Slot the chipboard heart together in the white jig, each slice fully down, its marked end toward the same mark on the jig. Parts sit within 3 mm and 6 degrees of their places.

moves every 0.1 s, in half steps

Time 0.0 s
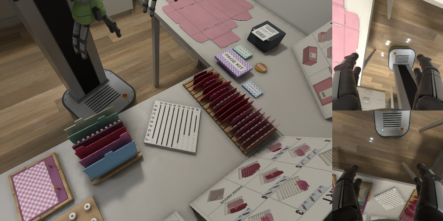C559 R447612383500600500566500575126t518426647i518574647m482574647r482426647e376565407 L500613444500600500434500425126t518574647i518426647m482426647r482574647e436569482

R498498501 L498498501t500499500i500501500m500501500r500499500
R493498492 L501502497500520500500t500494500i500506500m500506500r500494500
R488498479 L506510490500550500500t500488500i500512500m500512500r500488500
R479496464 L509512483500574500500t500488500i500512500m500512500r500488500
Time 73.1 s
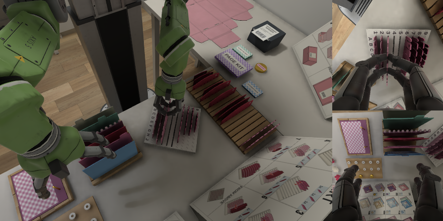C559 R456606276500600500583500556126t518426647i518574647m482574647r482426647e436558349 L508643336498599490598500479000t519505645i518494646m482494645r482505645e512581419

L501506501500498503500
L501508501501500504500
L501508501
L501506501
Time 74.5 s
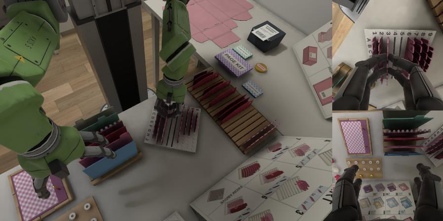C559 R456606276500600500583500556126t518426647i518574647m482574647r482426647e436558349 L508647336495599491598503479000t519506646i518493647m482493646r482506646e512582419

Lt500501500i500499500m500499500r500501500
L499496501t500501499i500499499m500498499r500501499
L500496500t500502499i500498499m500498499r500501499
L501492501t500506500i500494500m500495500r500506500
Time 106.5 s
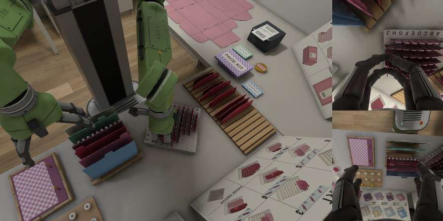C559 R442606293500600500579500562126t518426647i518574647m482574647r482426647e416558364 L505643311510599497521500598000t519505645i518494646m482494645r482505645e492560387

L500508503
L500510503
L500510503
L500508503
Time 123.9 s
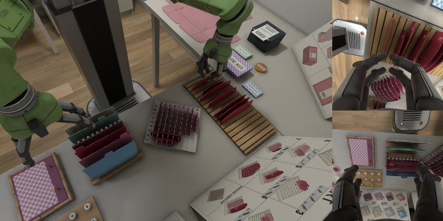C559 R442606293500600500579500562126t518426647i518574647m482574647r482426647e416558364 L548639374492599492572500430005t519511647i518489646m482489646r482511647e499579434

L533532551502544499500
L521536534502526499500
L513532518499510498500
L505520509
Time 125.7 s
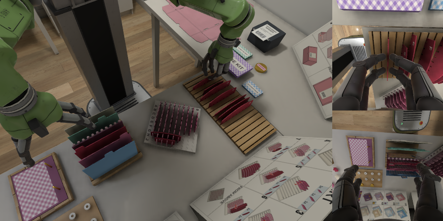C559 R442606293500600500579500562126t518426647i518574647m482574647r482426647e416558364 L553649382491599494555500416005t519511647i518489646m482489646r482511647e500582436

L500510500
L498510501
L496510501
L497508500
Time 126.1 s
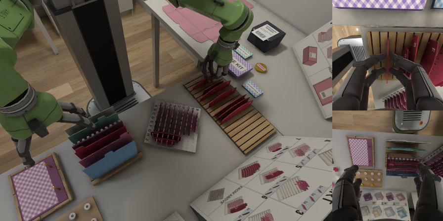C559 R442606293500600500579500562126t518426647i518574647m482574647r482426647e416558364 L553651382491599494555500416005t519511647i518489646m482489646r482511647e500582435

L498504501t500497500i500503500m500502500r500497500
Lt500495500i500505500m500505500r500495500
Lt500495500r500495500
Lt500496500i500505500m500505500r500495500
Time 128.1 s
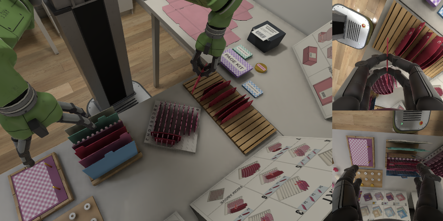C559 R442606293500600500579500562126t518426647i518574647m482574647r482426647e416558364 L538631370496599491592500460000t519504645i518493646m482494646r482505645e494576437

L461494470500418503500
L464496470500420503500
L465498472500420500500
L465500472500420500500
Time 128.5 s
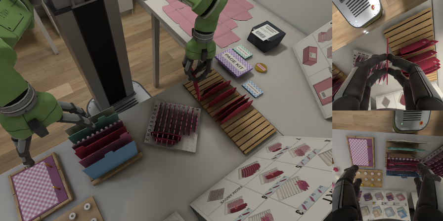C559 R442606293500600500579500562126t518426647i518574647m482574647r482426647e416558364 L531631363502600491598500520000t519504645i518493646m482494646r482505645e492574436

L465500472498420501500
L464500470498418501500
L463502469498418501500
L462502467498420501500
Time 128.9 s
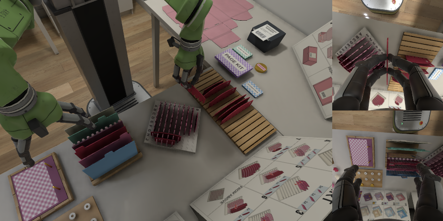C559 R442606293500600500579500562126t518426647i518574647m482574647r482426647e416558364 L523631356507599493569500572000t519504645i518493646m482494646r482505645e492572433

L460502466498420501500
L455504462498424501500
L453508461498432501500
L464514470500458500500
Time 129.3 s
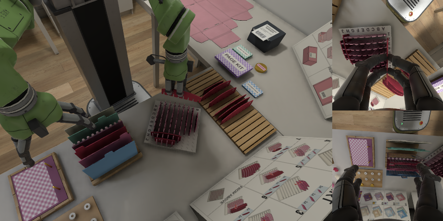C559 R442606293500600500579500562126t518426647i518574647m482574647r482426647e416558364 L514633348510599497524501597000t519504645i518493646m482494646r482505645e491569426

L476520481
L489516493498498501500
L497508500
hold
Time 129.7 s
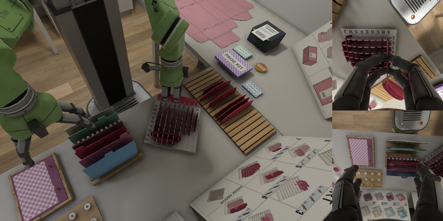C559 R442606293500600500579500562126t518426647i518574647m482574647r482426647e416558364 L512636346510600497521501598000t519504645i518493646m482494646r482505645e491570423

L500502503
hold
hold
hold
L501500504
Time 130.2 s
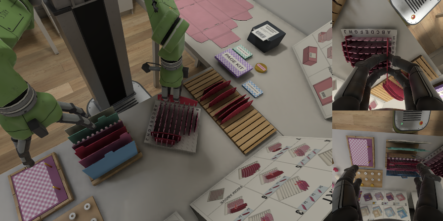C559 R442606293500600500579500562126t518426647i518574647m482574647r482426647e416558364 L512636346509600497521501598000t519504645i518493646m482494646r482505645e491570423

L502502506497500503500
L504506505t500470479i500544463m500542465r500459467
L503508503497502500500
L500510503
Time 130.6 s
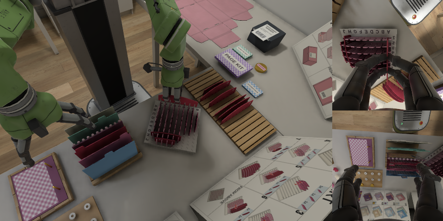C559 R442606293500600500579500562126t518426647i518574647m482574647r482426647e416558364 L513638346508600495522503598000t519504646i518493646m482494645r482505645e491571424

L500510503500500500500
L500508503
L498508501
L500510503
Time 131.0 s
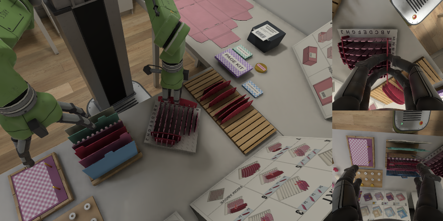C559 R442606293500600500579500562126t518426647i518574647m482574647r482426647e416558364 L512640346508600496522503598000t519504646i518493646m482494645r482505645e491571424

L500510503
L500510503
L501510502
L501510502
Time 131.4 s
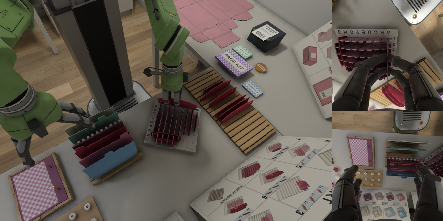C559 R442606293500600500579500562126t518426647i518574647m482574647r482426647e416558364 L513643346508600496522502598000t519504646i518493646m482494645r482505645e491572424

L500510503
L498508501
L498508501
L500508503
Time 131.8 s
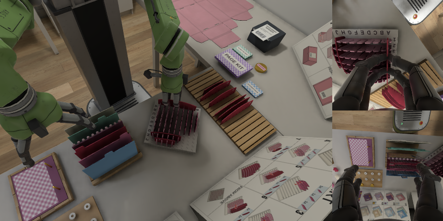C559 R442606293500600500579500562126t518426647i518574647m482574647r482426647e416558364 L512645346508600496522503598000t519504646i518493646m482494645r482505645e491572424

L500510503
L500510503
L500510503
L501510502
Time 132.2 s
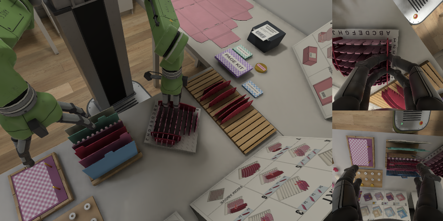C559 R442606293500600500579500562126t518426647i518574647m482574647r482426647e416558364 L513647346508600496522502598000t519504646i518493646m482494645r482505645e491573424

L500510503
L498510501
L498510501
hold
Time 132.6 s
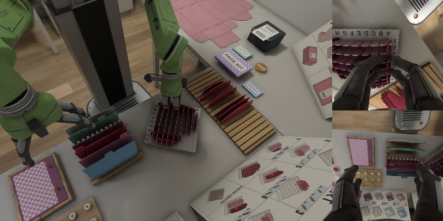C559 R442606293500600500579500562126t518426647i518574647m482574647r482426647e416558364 L512650346508600496522503598000t519504646i518493646m482494645r482505645e491574423

L500502503
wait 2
Lt500484491i500526485m500524486r500477487
L501500502t500499500i500501500m500501500r500499500
Lt500501500i500499500m500499500r500501500
L500498503t500501500i500499500m500499500r500501500
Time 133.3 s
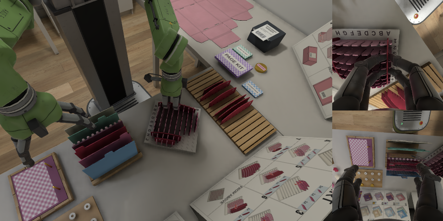C559 R442606293500600500579500562126t518426647i518574647m482574647r482426647e416558364 L512649346509600495522503598000t519507646i518491647m482492646r482507646e491574423

L500498503t500501499i500499499m500499499r500501499
L501496502t500502499i500498499m500498499r500502499
L501492502t500507500i500494500m500494500r500506500
L500488503i500493501m500492501r500508501
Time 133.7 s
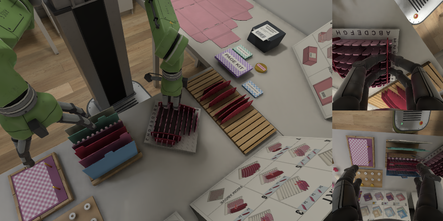C559 R442606293500600500579500562126t518426647i518574647m482574647r482426647e416558364 L513648346508600496522503598007t519511646i518488646m482489645r482511646e491573424

L498484501i500496501
L500482503t500498500i500502500m500501501r500499501
L508472509500502500500t500496499i500507498m500506498r500494498
L520464514500510500500t500486494i500522490m500522491r500478491
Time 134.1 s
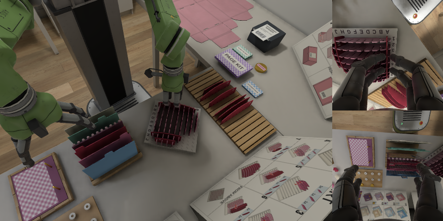C559 R442606293500600500579500562126t518426647i518574647m482574647r482426647e416558364 L514643347508600495523503597005t519511646i518489646m482488646r482511646e491572425

L535462523502534499500t500499500i500502500m500502500r500498500
L546468532503558500500t500494498i500509497m500509497r500491497
L550478534503570497500t500504502i500494503m500496503r500505503
L547488531503576497500t500503502
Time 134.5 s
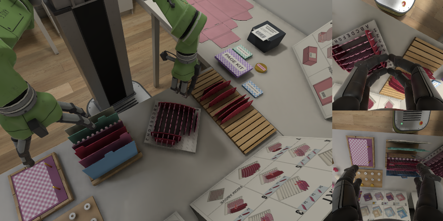C559 R442606293500600500579500562126t518426647i518574647m482574647r482426647e416558364 L523638353507600493562501578000t519509645i518493645m482492645r482507645e492572429

L543492529503578497500m500496502
L542494527502580496500
L539498527502580496500
L538498526502578496500
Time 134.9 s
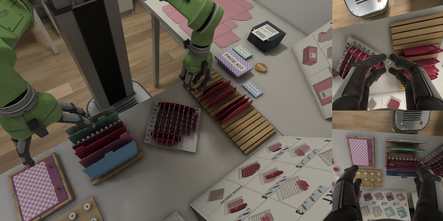C559 R442606293500600500579500562126t518426647i518574647m482574647r482426647e416558364 L532637358504600491595499530006t519511647i518489646m482489647r482510647e494574432

L538500526500578494500
L540500526499578496500
L539502527499578496500
L540502526499578496500
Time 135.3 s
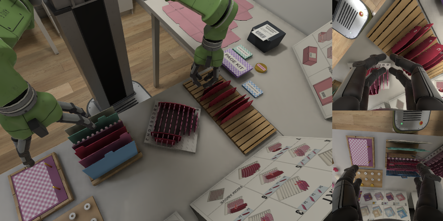C559 R442606293500600500579500562126t518426647i518574647m482574647r482426647e416558364 L541637364501599489596496472006t519511647i518489646m482489647r482511647e495576434

L542506527499578496500
L546508529497578497500
L547516531497574497500
L546524532497566497500
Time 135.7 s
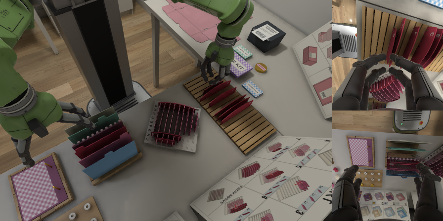C559 R442606293500600500579500562126t518426647i518574647m482574647r482426647e416558364 L551640370496599488567494426006t519511647i518489646m482489647r482511647e499577433

L534528524497544497500
L521528516500520497500
L509518508500506497500
L503508503
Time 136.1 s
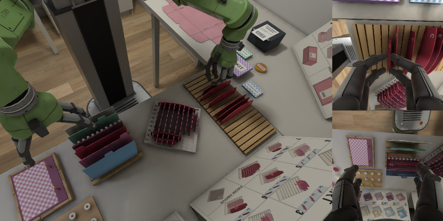C559 R442606293500600500579500562126t518426647i518574647m482574647r482426647e416558364 L555645373495599488554493416006t519511647i518489646m482489647r482511647e502579432

L498502501
L498500501
L498500501
hold
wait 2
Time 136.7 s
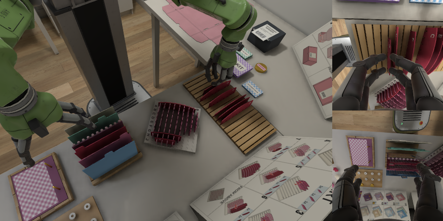C559 R442606293500600500579500562126t518426647i518574647m482574647r482426647e416558364 L555646372495599488555493417006t519511647i518489646m482489647r482511647e501579433

L500504497
L500510494
L500510497
L498508501
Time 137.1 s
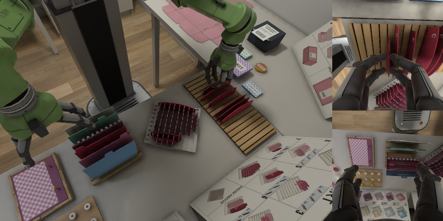C559 R442606293500600500579500562126t518426647i518574647m482574647r482426647e416558364 L555648372495599488555493417006t519511647i518489646m482489647r482511647e502579432

L497510503
L494516505
L495512504
L498506501t500497500i500502500m500503500r500497500
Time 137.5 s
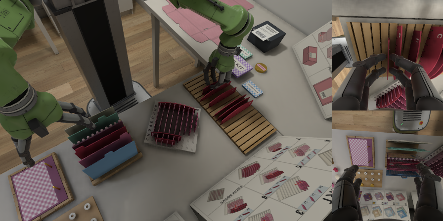C559 R442606293500600500579500562126t518426647i518574647m482574647r482426647e416558364 L554650372495599488555493417006t519511647i518489646m482489647r482511647e502580432

Lt500494500i500504500m500505500r500495500
Lr500495500
Lt500495500i500504500m500505500r500495500
Lt500493497i500508497m500509496r500491496
Lt500481489i500526485m500527484r500473484
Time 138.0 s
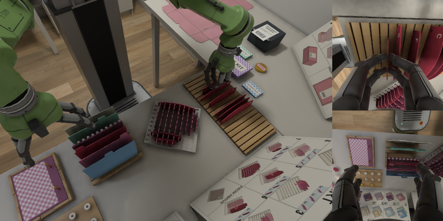C559 R442606293500600500579500562126t518426647i518574647m482574647r482426647e416558364 L555651372495599488555493417000t519507647i518492647m482493647r482507647e502580432

Lt500470479i500540469m500541468r500459468
Lt500467476i500543464m500544463r500456463
L500494503r500457464
L498482504t500469477
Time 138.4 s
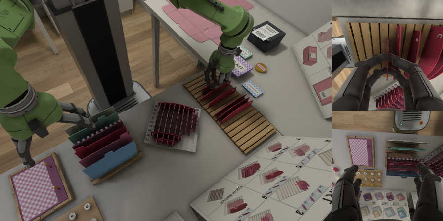C559 R442606293500600500579500562126t518426647i518574647m482574647r482426647e416558364 L555650372495599488554493416000t519505646i518493646m482494646r482505646e502580432

L495466504r500458465
L491452502
L486442499
L476434487501498502500
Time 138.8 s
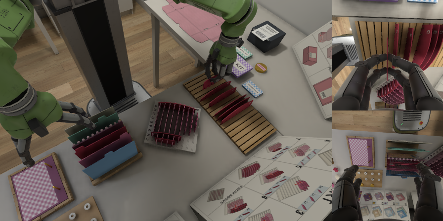C559 R442606293500600500579500562126t518426647i518574647m482574647r482426647e416558364 L552639372496599488555492417000t519504646i518493646m482494646r482505646e500578433

L464434476501492502500
L451450458501466502500
L444474443503440503500
L444488440501426504500
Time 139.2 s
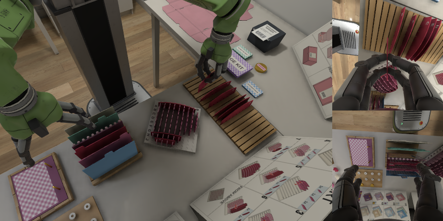C559 R442606293500600500579500562126t518426647i518574647m482574647r482426647e416558364 L542631361499599489578494437000t519504646i518493646m482494646r482505646e498575431

L449492443501422504500
L453494448501420504500
L456496451500420503500
L458496454500420503500
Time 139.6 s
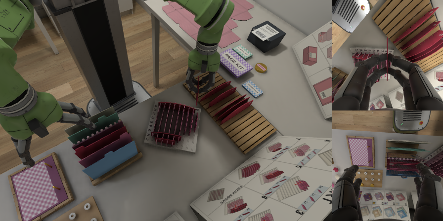C559 R442606293500600500579500562126t518426647i518574647m482574647r482426647e416558364 L532630350503599490600496492000t519504646i518493646m482494646r482505646e497572426

L458496457498420504500
L460496456498418504500
L460500456498418504500
L458500454497420503500
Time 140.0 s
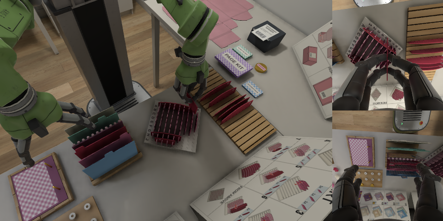C559 R442606293500600500579500562126t518426647i518574647m482574647r482426647e416558364 L525630341506600492590498544000t519504646i518493646m482494646r482505646e496568419

L457502453497420503500
L453502448497420503500
L452502446497422503500
L453502445496430501500
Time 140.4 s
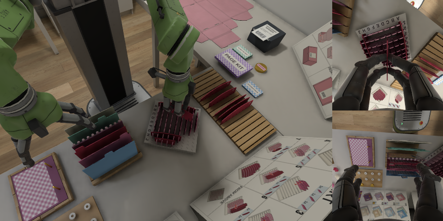C559 R442606293500600500579500562126t518426647i518574647m482574647r482426647e416558364 L514631328509599496544500590000t519504646i518493646m482494646r482505646e494563408

L453504448496440501500
L463508460498462501500
L475512474498482501500
L488510489t499470479
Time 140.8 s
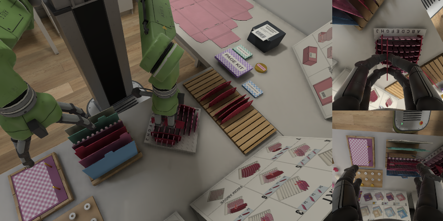C559 R442606292500600500579500562126t518426647i518574647m482574647r482426647e416558364 L507633320510599498521500598000t519504646i518493646m482494646r482505646e492559398

L497506500
hold
L501500504
hold
hold
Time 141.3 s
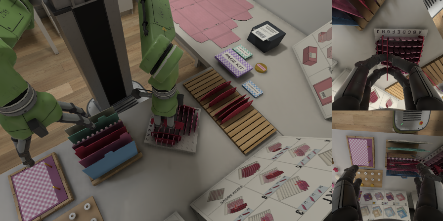C559 R442606293500600500579500562126t518426647i518574647m482574647r482426647e416558364 L507634320510599497521501598000t518505646i518493646m482494646r482505646e492560398

L500500503
L501504504498502501500
L502506506
L501508504500502503500
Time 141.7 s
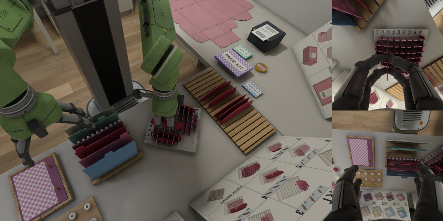C559 R442606293500600500579500562126t518426647i518574647m482574647r482426647e416558364 L507635320509600496522502598000t518505646i518493646m482494646r482505646e492560398

L500508503
L500510503
L500510503
L500510503
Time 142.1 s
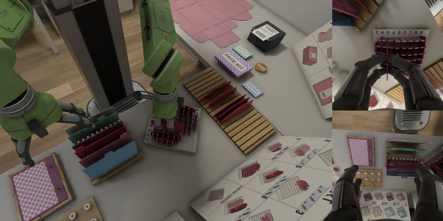C559 R442606292500600500579500562126t518426647i518574647m482574647r482426647e416558364 L507637320508600497522502597000t518505646i518493646m482494646r482505646e492561398

L501510504
L501510504
L501508502
L501508502
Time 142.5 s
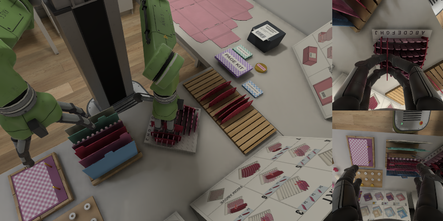C559 R442606293500600500579500562126t518426647i518574647m482574647r482426647e416558364 L507640320508600497522501597000t518504646i518493646m482494646r482505646e492561397

L500510503
L500510503
L500508503
L500508503
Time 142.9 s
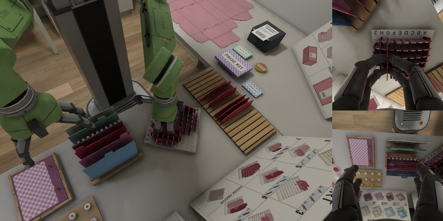C559 R442606293500600500579500562126t518426647i518574647m482574647r482426647e416558364 L507642320508600497522501597000t518505646i518493646m482494646r482505646e493562397

L500510503
L500510503
L500510503
L501508502
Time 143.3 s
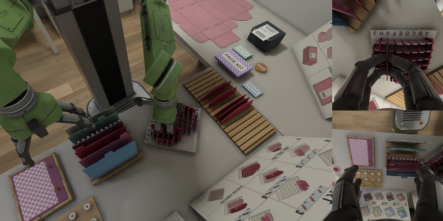C559 R442606293500600500579500562126t518426647i518574647m482574647r482426647e416558364 L507645320508600497522501597000t518505646i518493646m482494646r482505646e493563396

L503508503
L501510504
L500510503
L500510503
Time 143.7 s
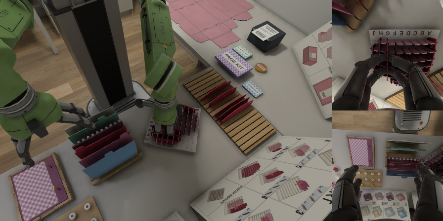C559 R442606293500600500579500562126t518426647i518574647m482574647r482426647e416558364 L507647320508600497522502597000t518505646i518493646m482494646r482505646e493563396

L500508503
hold
hold
hold
Lt500484491i500525485m500525485r500475486
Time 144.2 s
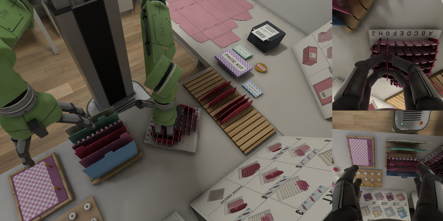C559 R442606293500600500579500562126t518426647i518574647m482574647r482426647e416558364 L507648320508600497522502597000t518505646i518493646m482494646r482505646e493563396

L500496503t500499500i500501500m500501500r500499500
Lt500501500i500499500m500499500r500501500
L500496503t500501500i500499500m500499500r500501500
L500494503t500501499i500499499m500499499r500501499
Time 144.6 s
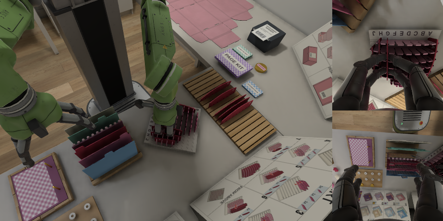C559 R442606293500600500579500562126t518426647i518574647m482574647r482426647e416558364 L507647320508600497522502597001t518507647i518491646m482491647r482508647e493563396

L500494503t500502499i500498499m500498499r500502499
L500492503t500507500i500494500m500494500r500507500
L500490503t500507500i500494500m500494500r500508500
L500486503i500496501r500505501
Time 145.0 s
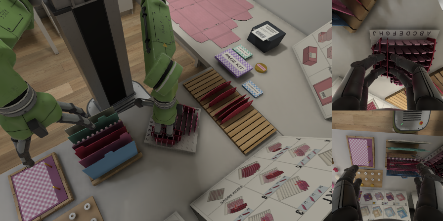C559 R442606293500600500579500562126t518426647i518574647m482574647r482426647e416558364 L507646320508600497522502597012t518514646i518486646m482486646r482514646e493563396

L502480506t500498500i500502500m500502500r500498500
L512472514499506498500t500495499i500506498m500506498r500493498
L525468523500516500500t500485494i500521491m500521491r500478490
L542472540500532500500t500499501i500502501m500501501r500499501
